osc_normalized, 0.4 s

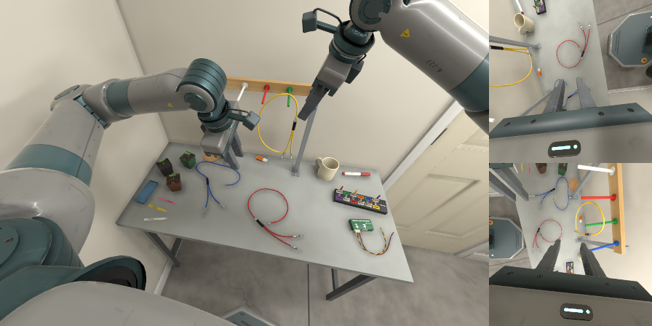R 624 60 516, 26 25 -93, 97 -10 24, 50. L 482 205 392, 28 -10 -96, -96 -10 -27, 30. Camera 130 33 812, 62 26 -74, 39 -92 0

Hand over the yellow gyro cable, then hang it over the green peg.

done
